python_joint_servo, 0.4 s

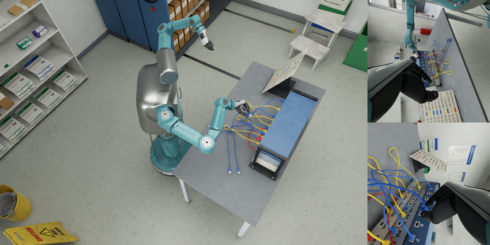R joints 90 43 -77 115 34 -74 12, 592 -175 1077, 56 -44 -70, 67 74 7, 3, tips 14 33 124, 16 58 125, 7 44 63. L joints 94 94 -55 118 124 -68 -74, 412 348 1192, 64 1 -76, -1 100 0, 15, tips 15 -26 124, 15 -68 125, 6 -44 74. Torso joints 300. Base. Camera 260 -1094 2526, -5 52 -85, 100 -4 -9
right.servo_j([1.574, 0.750, -1.351, 2.012, 0.597, -1.297, 0.217])
right.gripper.move(0.003)
right.move_thumb(0.014, 0.033, 0.124)
right.move_index(0.016, 0.058, 0.125)
right.move_middle(0.007, 0.044, 0.063)
left.servo_j([1.648, 1.637, -0.957, 2.064, 2.161, -1.191, -1.291])
left.gripper.move(0.015)
left.move_thumb(0.015, -0.026, 0.124)
left.move_index(0.015, -0.068, 0.125)
left.move_middle(0.006, -0.044, 0.074)
torso.move(0.300)
base.move(0.000, 0.000, 0.000)

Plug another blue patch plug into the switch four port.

right.servo_j([1.581, 0.501, -1.374, 1.591, 0.654, -1.127, 0.018])
right.gripper.move(0.000)
right.move_thumb(0.018, 0.054, 0.116)
right.move_index(0.020, 0.038, 0.116)
right.move_middle(0.007, 0.045, 0.063)
left.servo_j([1.648, 1.637, -0.957, 2.064, 2.161, -1.190, -1.291])
